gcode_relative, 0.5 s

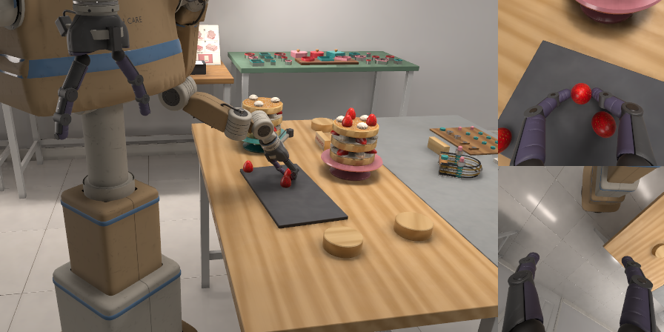R 366 -250 1300, 0 0 -100, 0 100 0, 126, tips 0 -74 146, 0 74 147. L 192 553 882, 11 56 -82, 98 -20 0, 30, tips 0 24 146, 0 -23 146. Base. Camera 941 -661 1522, -55 73 -40, 79 61 3

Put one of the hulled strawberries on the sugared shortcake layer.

T2 G91 G1 X-3.9 Y3.1 Z42.0 A0.0 B0.0 C0.5 S14.0
T2 M100 (thumb) 0.0 -2.1 1.0
T2 M100 (index) 0.0 1.8 -0.6
